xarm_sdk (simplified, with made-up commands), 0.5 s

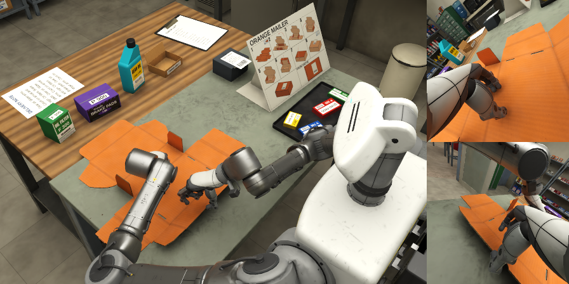R 476 23 49, 2 22 -98, 88 46 12, 34, tips 14 14 122, 16 81 124, 6 47 80, -11 44 71. L 656 1 19, -1 -1 -100, -57 82 0, 47, tips 14 -20 134, 24 -84 135, 7 -83 135, -11 -85 131. Base. Camera -33 510 1087, 46 -51 -73, -75 -66 -1
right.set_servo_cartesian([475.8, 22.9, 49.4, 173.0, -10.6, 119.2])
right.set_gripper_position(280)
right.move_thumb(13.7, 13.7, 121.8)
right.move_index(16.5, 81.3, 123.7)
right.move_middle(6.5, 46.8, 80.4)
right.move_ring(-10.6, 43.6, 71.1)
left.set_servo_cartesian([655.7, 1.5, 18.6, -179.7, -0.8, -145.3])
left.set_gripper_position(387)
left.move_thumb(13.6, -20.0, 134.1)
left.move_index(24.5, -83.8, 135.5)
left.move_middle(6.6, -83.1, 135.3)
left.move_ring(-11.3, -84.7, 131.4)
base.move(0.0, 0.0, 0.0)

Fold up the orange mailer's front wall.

right.set_servo_cartesian([504.3, 11.1, 59.9, 172.1, -10.1, 107.2])
right.set_gripper_position(91)
right.move_thumb(17.8, 35.2, 118.9)
right.move_index(16.5, 81.7, 123.9)
right.move_middle(6.5, 47.2, 80.5)
right.move_ring(-11.3, 43.6, 71.2)
left.set_servo_cartesian([650.6, 3.4, -1.6, -179.9, -1.9, -145.0])
left.set_gripper_position(484)
left.move_thumb(11.6, -8.6, 135.1)
left.move_middle(7.7, -83.1, 136.3)
left.move_ring(-11.3, -84.5, 131.3)
base.move(0.0, 0.1, 0.0)
